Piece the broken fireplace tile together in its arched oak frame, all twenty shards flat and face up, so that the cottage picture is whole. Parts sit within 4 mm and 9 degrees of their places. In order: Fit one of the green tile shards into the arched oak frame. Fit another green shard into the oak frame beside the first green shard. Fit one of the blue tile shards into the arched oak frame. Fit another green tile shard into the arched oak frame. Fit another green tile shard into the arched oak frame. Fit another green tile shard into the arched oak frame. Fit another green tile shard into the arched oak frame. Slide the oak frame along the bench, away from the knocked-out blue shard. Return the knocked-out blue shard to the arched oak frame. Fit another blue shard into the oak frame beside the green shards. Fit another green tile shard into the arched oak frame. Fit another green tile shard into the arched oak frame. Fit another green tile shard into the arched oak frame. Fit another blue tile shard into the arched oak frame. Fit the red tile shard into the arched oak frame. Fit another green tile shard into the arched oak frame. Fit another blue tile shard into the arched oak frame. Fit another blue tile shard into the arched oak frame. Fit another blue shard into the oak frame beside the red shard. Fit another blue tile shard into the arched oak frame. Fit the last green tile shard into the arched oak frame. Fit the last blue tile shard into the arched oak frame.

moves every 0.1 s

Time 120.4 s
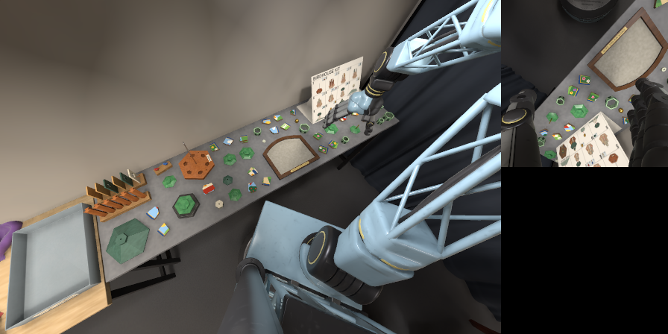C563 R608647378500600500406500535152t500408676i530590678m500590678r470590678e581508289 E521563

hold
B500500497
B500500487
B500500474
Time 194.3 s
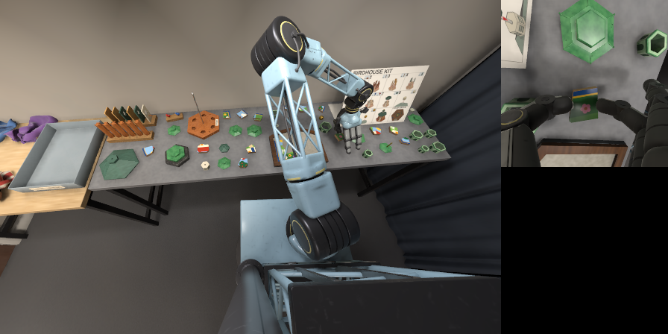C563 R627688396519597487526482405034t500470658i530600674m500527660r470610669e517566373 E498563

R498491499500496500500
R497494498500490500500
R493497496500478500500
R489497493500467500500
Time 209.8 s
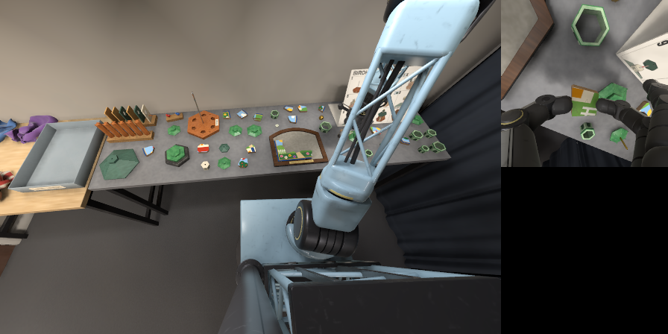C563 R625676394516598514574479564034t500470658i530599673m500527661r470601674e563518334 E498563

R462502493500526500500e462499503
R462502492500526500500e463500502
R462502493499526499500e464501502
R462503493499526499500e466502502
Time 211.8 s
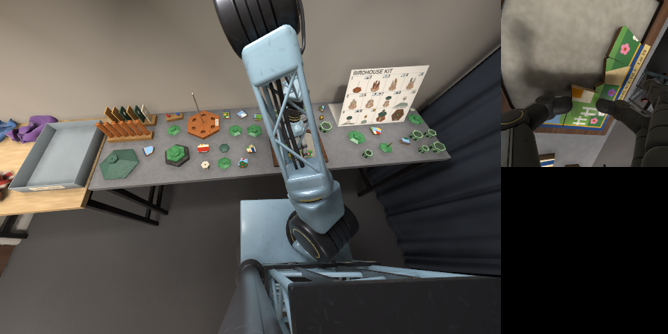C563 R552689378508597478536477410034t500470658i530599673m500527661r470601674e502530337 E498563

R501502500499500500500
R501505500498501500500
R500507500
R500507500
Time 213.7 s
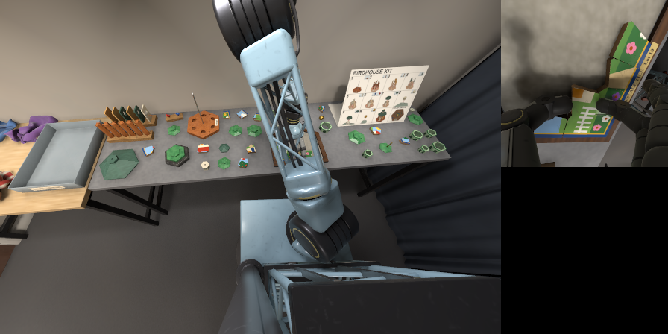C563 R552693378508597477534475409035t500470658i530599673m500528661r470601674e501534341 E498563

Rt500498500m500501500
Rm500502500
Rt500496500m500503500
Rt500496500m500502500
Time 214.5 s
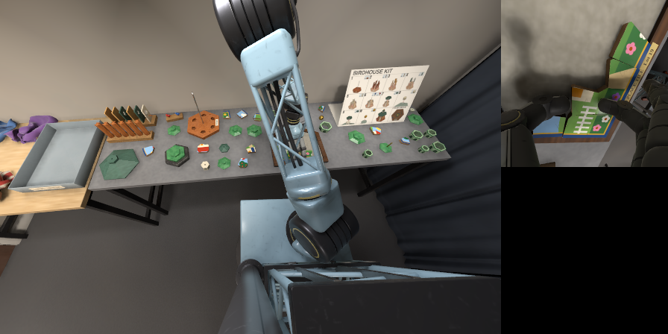C563 R552693377508597477534476409041t500467657i530599673m500530661r470601674e501534341 E498563

R498494500
R498488500
R498486500500498500500t500497501m500501500
R495490500500494500500t500494502i500509495m500505500r500509495
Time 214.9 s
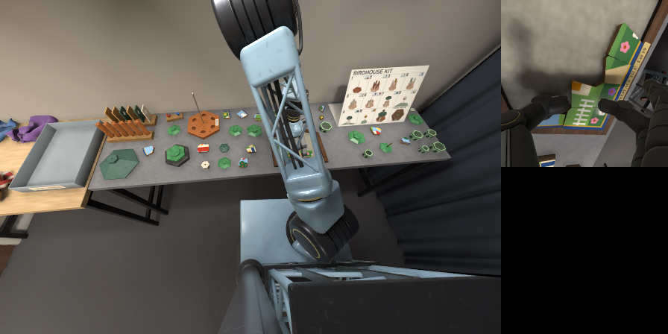C563 R551689378508597477536476410043t500464658i530600673m500531661r470601673e501531338 E498563

R489496500500487500500t500494501i500517490r500516490
R472500500501473501500i500518489m500503499r500516489
R451503499501459501500r500514490
R432507499500450500500t500490503i500509493r500510492
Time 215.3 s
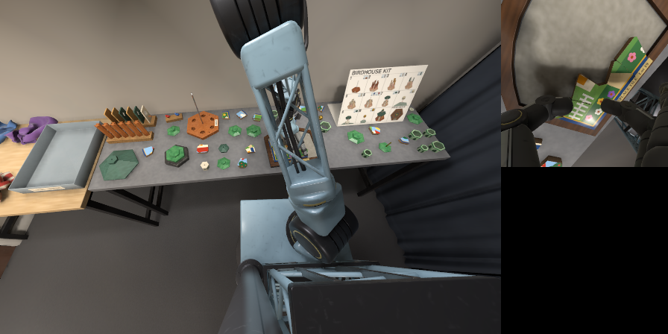C563 R541686379512598486566482428038t500473654i530618662m500535660r470620661e500526331 E498563

R423510498499446499500t500485505i500507495
R421513497498444498500t500480507r500502498
R422517495497444497500t500474510r500504496
R520503503499514498500t500478510m500495500 B500500499
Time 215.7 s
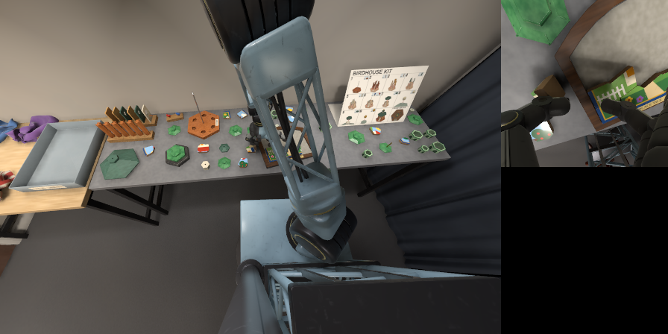C563 R514685378513599500598487484048t500464656i530624657m500535660r470621660e500519318 E498563

R553496507t500485508
R559488507t500503501 B500500497
Rt500511498
Rt500512497
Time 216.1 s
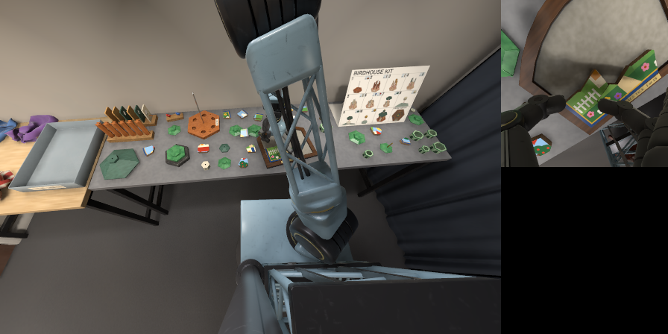C563 R529684379512599495586487451045t500462660i530624657m500530660r470622660e500520320 E498563

R498501500t500508498r500503497
R494501500r500504496
R500500500
R501499500500498501500t500498500m500503500r500503497
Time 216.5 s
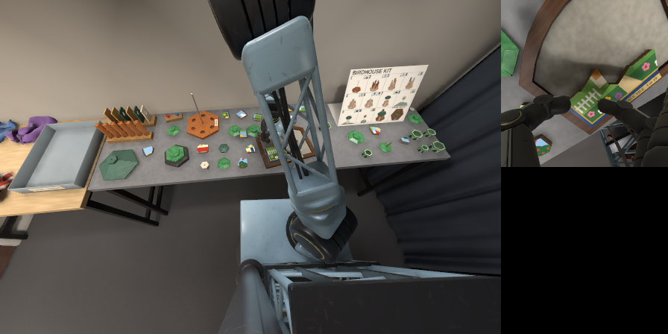C563 R529684380513599495587486452039t500468658i530624657m500530660r470621660e500520321 E498563

R501499501501494503500t500496500m500505500
R507498503502490506500
R511497505502485509500t500497500r500503497e532489506
R512496507503482511500e535489506
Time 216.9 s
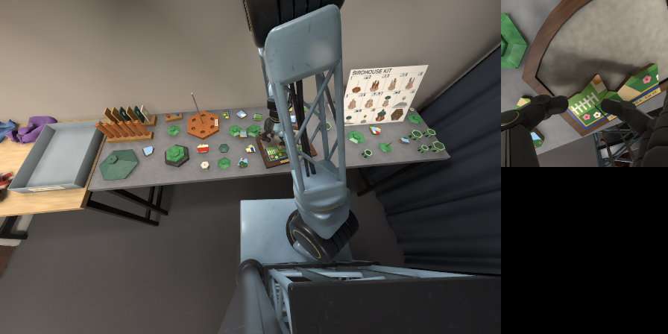C563 R531683381505600498594495467048t500464658i530624657m500535660r470620661e509518322 E498563

R513496507503480512500e536491507
R515494508502481512500r500503497e535494508
R515494509501481512500e529498511
R514495510501481512500r500503497e523502513
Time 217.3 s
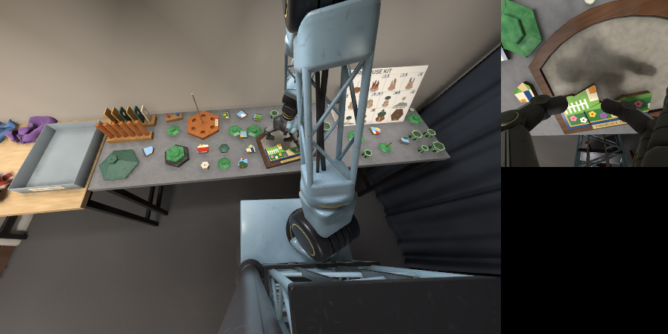C563 R537681385489599500599511494048t500463658i530624657m500535660r470618663e522515325 E498563

R515495510500479513500r500503497e518506518
R517495511498477514500r500503497e513512525
R517495512497476515500r500503497e509517530
R513497509497481512500r500504496e508516525
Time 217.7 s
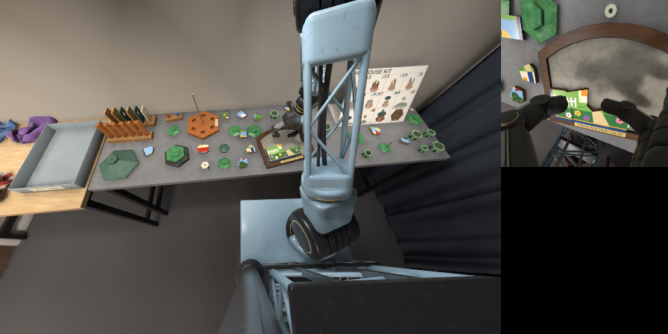C563 R543679389471595491592530525048t500463658i530624657m500535660r470616665e528519334 E498563

R508498505498487507500
R503499501499494503500r500506495
hold
hold
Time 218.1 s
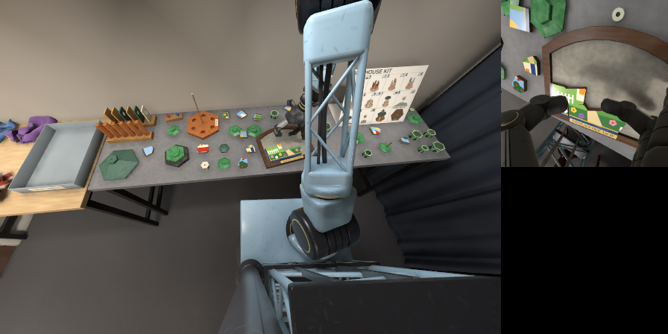C563 R544679390468594487588534532048t500463658i530624657m500535660r470618663e530522338 E498563

R500501500r500505496
R500505500r500505496
R501510500r500505496
R502513500r500504496
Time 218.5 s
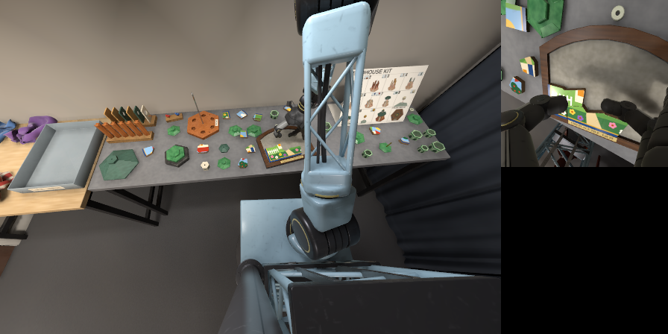C563 R544681390468594487588534532048t500463658i530624657m500535660r470622659e530523340 E498563

R503513500r500503497
R503510501
R503507501500500500500
R505504502
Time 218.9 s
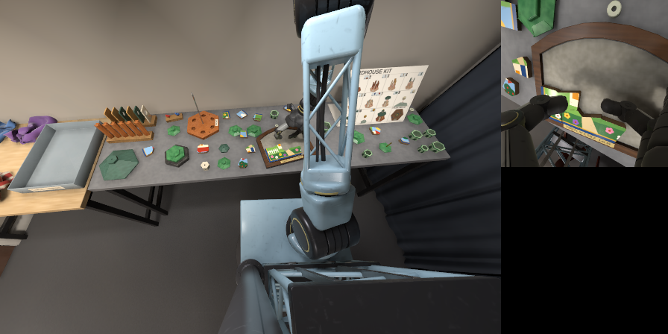C563 R545685390468594487588534532048t500463658i530624657m500535660r470625657e531526343 E498563

R507502502
R509502502
R510502502i500502498
R509502501500501502500i500504496r500505496
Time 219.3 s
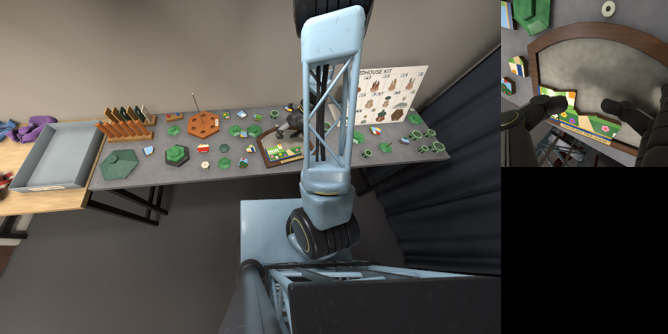C563 R548685391470595488589532532048t500463658i530619662m500535660r470618662e531526344 E498563

R509502501
R511503499499502503500i500508494r500508493
R514503498499504502500i500508494r500511490
R518504496499505502500i500510492r500513488
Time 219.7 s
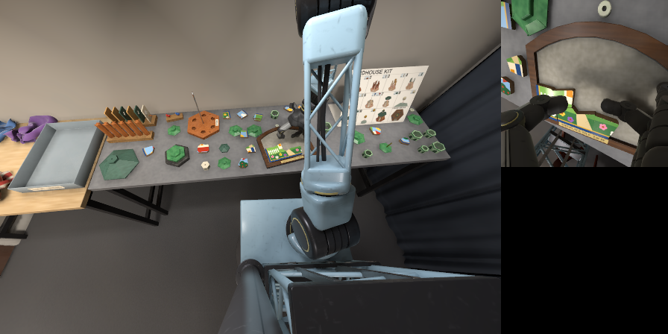C563 R550684391470595488589532532048t500463658i530615665m500535660r470615666e532525343 E498563

R521504495499507503500r500518483
R523504495499508503500i500514488r500517484
R524504496499508503500i500517485r500521480
R523503496499508502500i500525479r500506494
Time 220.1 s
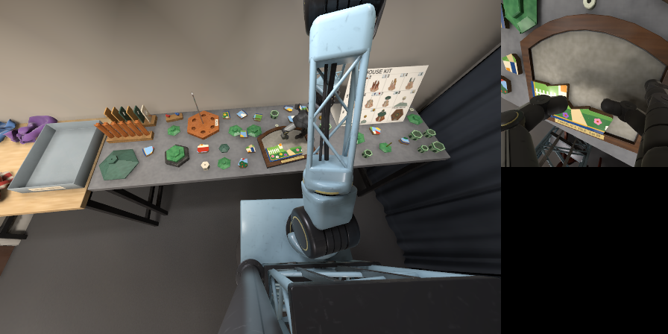C563 R555684389468594490590533528048t500463658i530601674m500535660r470630652e536525344 E498563

R523503495498509501500i500531475r500502498
R524504495498510501500i500535471r500495505
R524504495497510501500i500538468r500494506e508505508
R523504495497510501500i500543464
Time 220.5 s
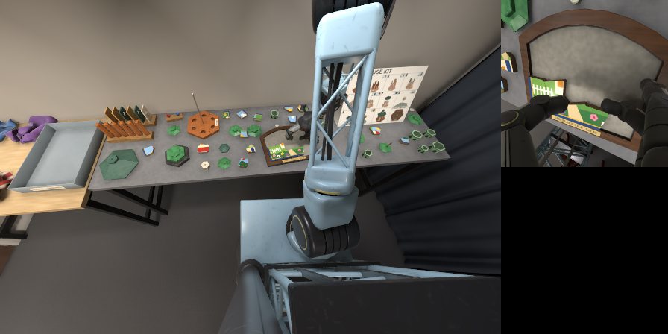C563 R561684388467594493591533524048t500463658i530597676m500535660r470627655e539525344 E498563

R520504497497510501500i500545462
R517504498497509500500i500545459
R514504498i500547456r500499501
Ri500545455
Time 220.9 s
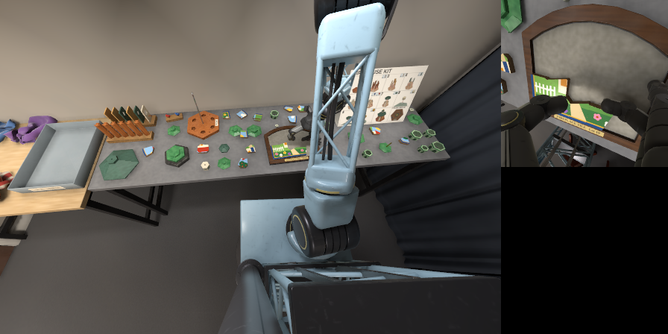C563 R563685387466594493592534520048t500463658i530607670m500535660r470628654e540525344 E498563

hold
R507502501i500539458r500496504
R503500501i500538458r500494505
R500496500r500493506
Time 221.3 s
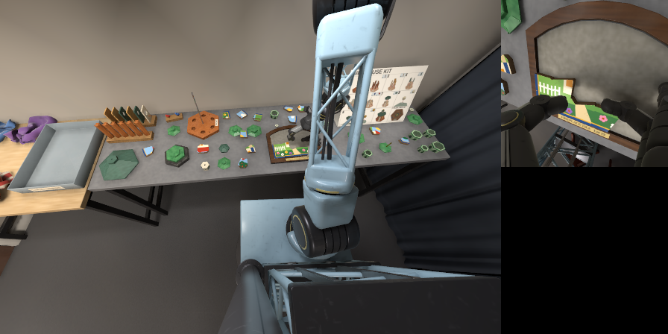C563 R562685386466594492592535518048t500463658i530619662m500535660r470629653e540525345 E498563

R500492500i500534460r500492507
R501488500i500532458
R502485500i500515481r500496504
R497486500i500495505r500501500
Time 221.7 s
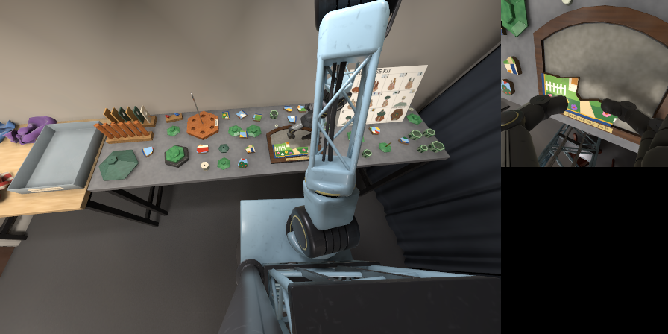C563 R562680387466594493592535516048t500463658i530635646m500535660r470622659e539523341 E498563

R497489500i500491510r500502498
R499494500i500492508r500502498
Ri500494506
hold
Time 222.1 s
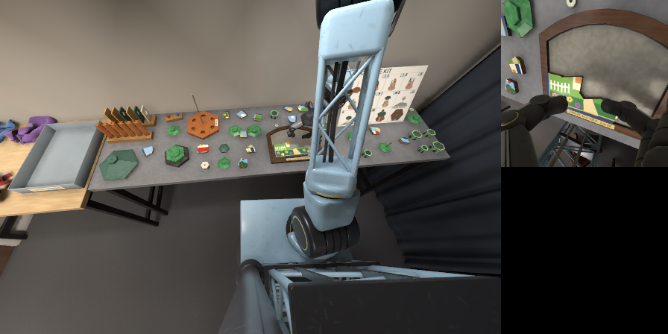C563 R561678386466594493593534515048t500463658i530626656m500535660r470624657e538521339 E498563

hold
R496501501500496499500t500501500m500499500
R488502503501491497500
R469504508504481493500
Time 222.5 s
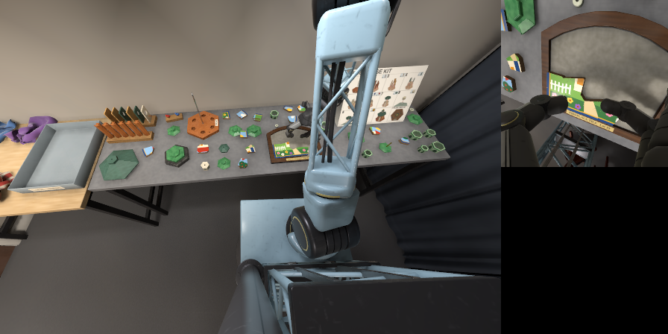C563 R558678387470595491592532524047t500464658i530625657m500534660r470624657e537521339 E498563

R451506512506472491500e463498489
R435508515509466490500e456499487
R428510517510464490500
R426510517512464491500
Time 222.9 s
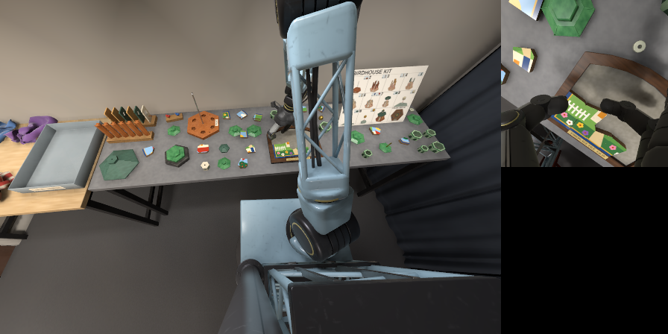C563 R532682394487599493573514567047t500464658i530625657m500534660r470624657e521521334 E498563

R426510517513464493500
R426510517514464495500
R428509517514464497500
R433509515514465499500
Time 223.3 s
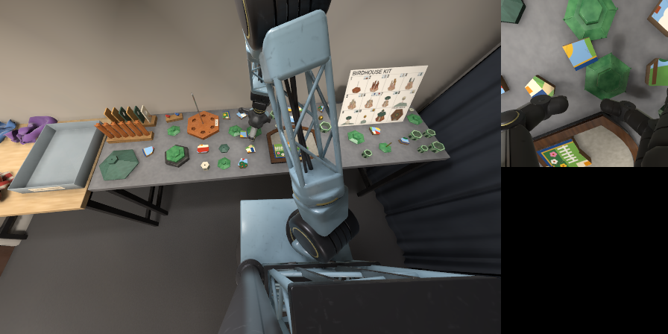C563 R503686401494600507530495595047t500464658i530625657m500534660r470624657e508522330 E498563

R443508513514468501500
R462505509511477502500
R480502505507486502500
R492501502503494501500
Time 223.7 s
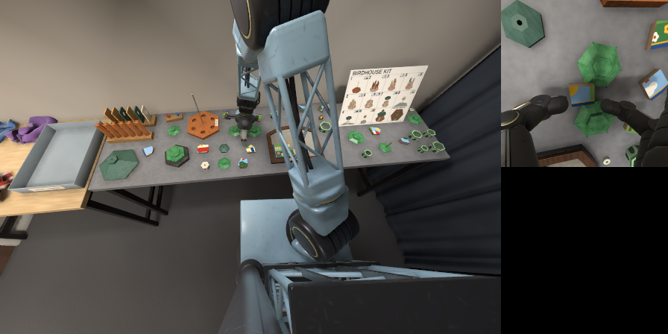C563 R488688404489598518500482598047t500464658i530625657m500534660r470624657e508523331 E498563

R499500500501498501500
R500500500
hold
hold
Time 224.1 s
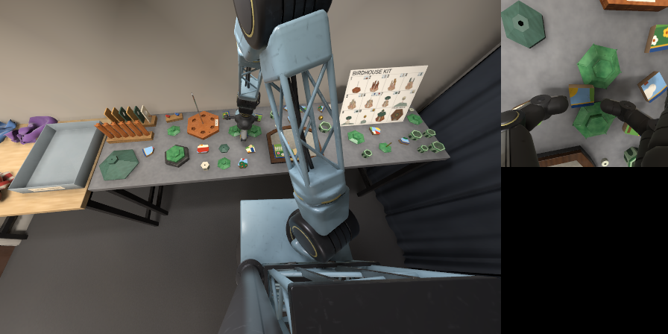C563 R488688404489598518500482598047t500464658i530625657m500534660r470624657e509523331 E498563

hold
R502507501
R502514502500500501500
R501517502
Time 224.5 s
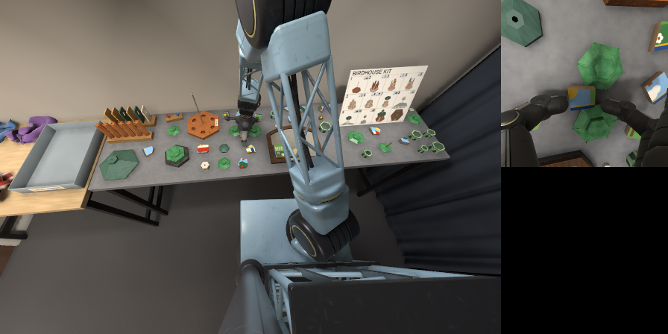C563 R488692405488598518500482598047t500464658i530625657m500534660r470624657e510525334 E498563

R500514501
R500510500
R500508500
hold
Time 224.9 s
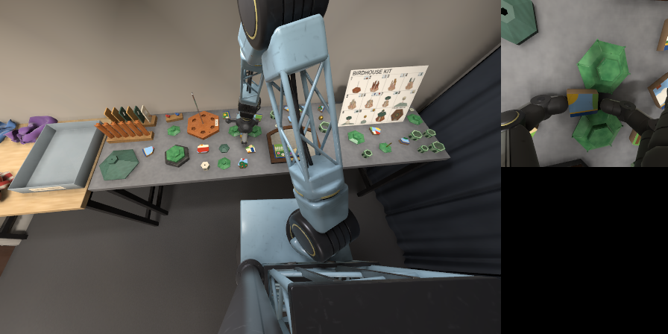C563 R488696405488598518500482598047t500464658i530625657m500534660r470624657e510527338 E498563

hold
hold
R501500500t500502500m500497500
Rt500506500m500493500
Rt500509500m500490500
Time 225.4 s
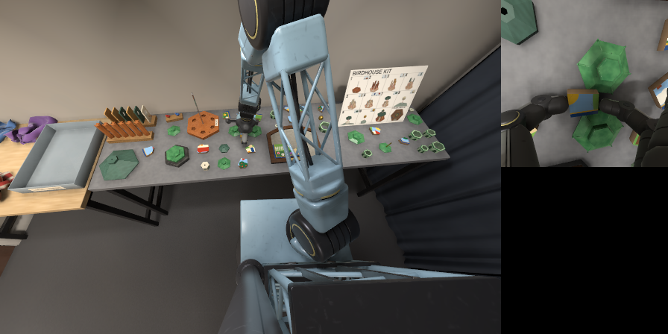C563 R488696405488598518500482598042t500466658i530625657m500531660r470624657e510528338 E498563

Rt500507500m500490500
Rt500502499i500499501m500498499r500499501
Rt500502498i500493506m500496497r500494505
R499500500r500493506
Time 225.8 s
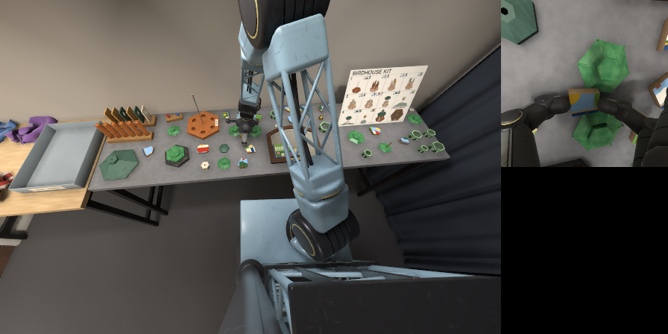C563 R488696405488598518500482598038t500468658i530623658m500530660r470623658e511527338 E498563

R500497500t500504499i500492506m500494498r500492506
R500493500t500504499i500492506r500492506
R500490500i500492506r500492506
R500488500i500492505r500492505
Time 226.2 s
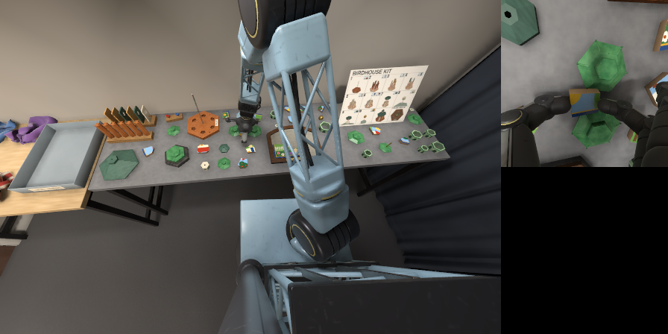C563 R488693405488598518500482598038t500469658i530613666m500530661r470613666e510526336 E498563

R500486500i500492505r500492505e496493487
R501488500i500492505r500492505
Ri500492504r500493504
hold
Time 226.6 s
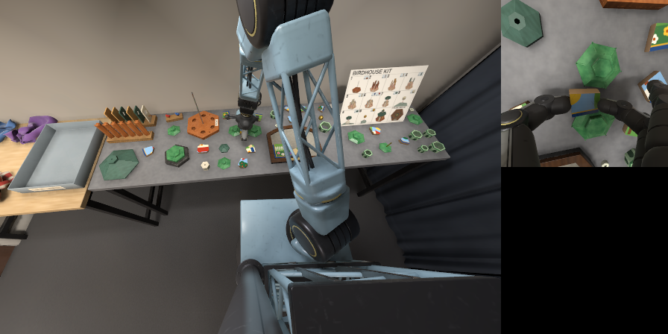C563 R488689405488598518500482598038t500469658i530603672m500530661r470603672e510524333 E498563

hold
hold
R501495499501505500500
R503491499501510499500
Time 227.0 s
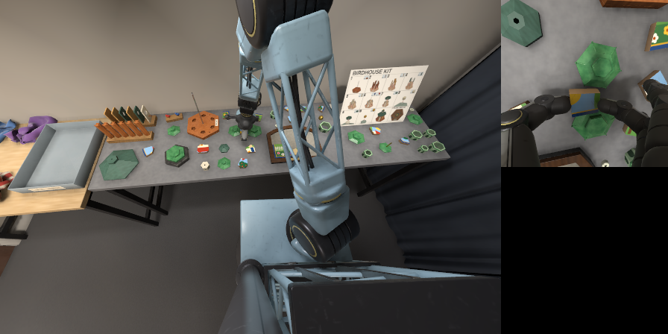C563 R488689405488598518502482598038t500469658i530600674m500530661r470601673e509523331 E498563

R506490497500518498500e481496482
R510492497500525497500e478498482
R512493497500529497500e476500481
R514493496500531497500e475502482
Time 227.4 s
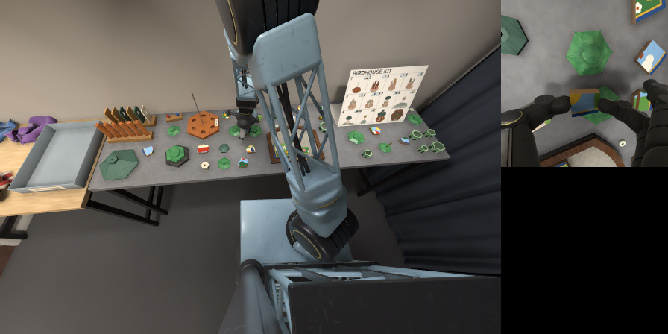C563 R492685404497598521533481593038t500469658i530600673m500530661r470601673e502522325 E498563

R515494495500532496500e472504483
R517495495499533496500e467508483
R519495495498536496500
R521495495498541496500
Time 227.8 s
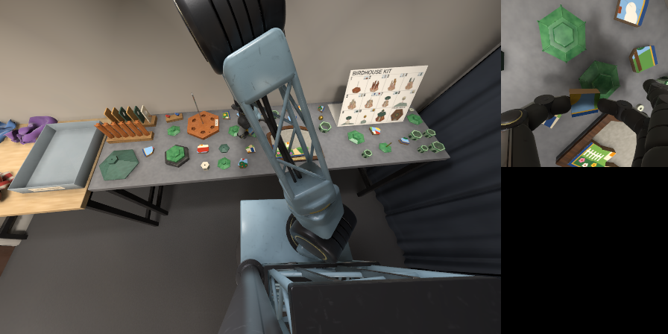C563 R499683402510598517571481568038t500469658i530600673m500530661r470601673e490525318 E498563

R523496495497545496500
R525497494497547496500
R526498495496547496500
R526499494495547497500
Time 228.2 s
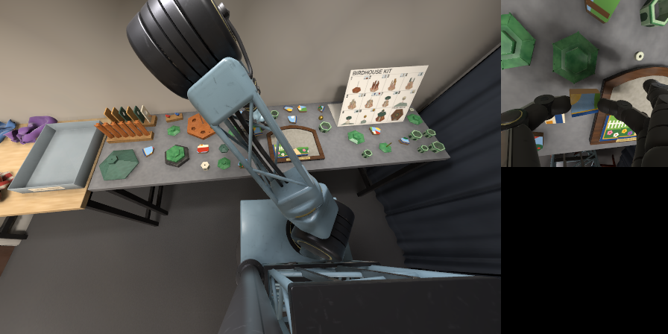C563 R509682399521598502597479512038t500469658i530600673m500530661r470601673e476534316 E498563

R526501494495547498500
R527503494495548499500
R527505495495548500500
R528506494496548501500
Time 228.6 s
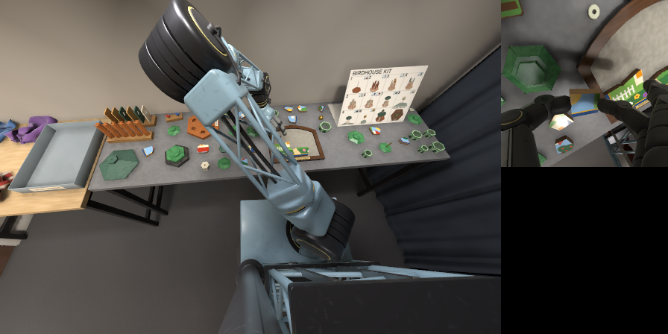C563 R520683396517597483583477450038t500469658i530600673m500530661r470601673e473543326 E498563

R529507494496547502500e510517532
R528507493496547503500e515515533
R527509494497546504500e518513532
R523509495498543504500
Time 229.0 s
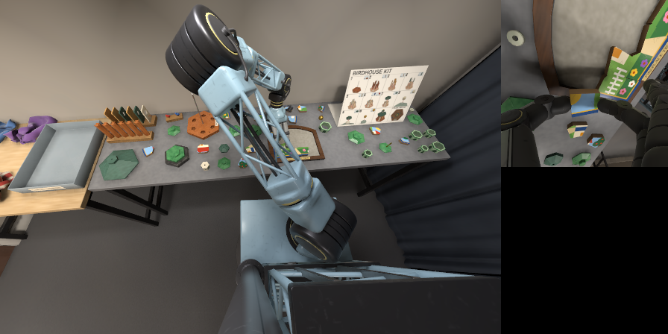C563 R530686393498596473535475410038t500469658i530600673m500530661r470601673e478549338 E498563

R516509495498531503500
R509509497499518502500
R503506499500508501500
Rm500493497r500499501
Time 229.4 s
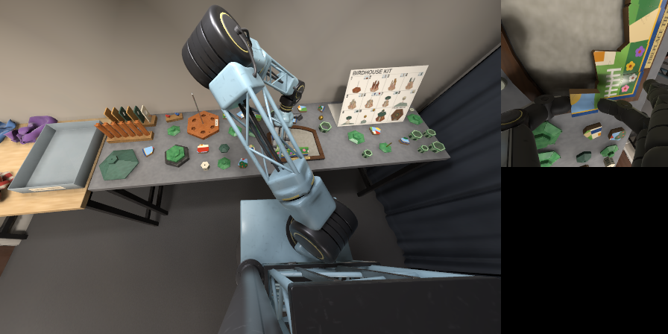C563 R535689392486596474505474403038t500469658i530600673m500530661r470601673e482551344 E498563

R501500500
hold
hold
R500502499499499500500
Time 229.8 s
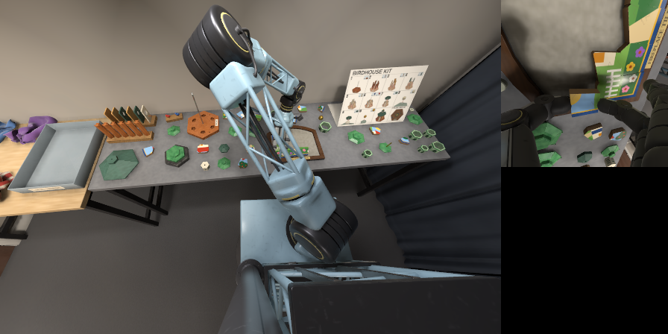C563 R535689392486596474505474403038t500469658i530600673m500529661r470600674e482551344 E498563

R500505499499498500500
R501507500499498500500
R501507500
R500505500
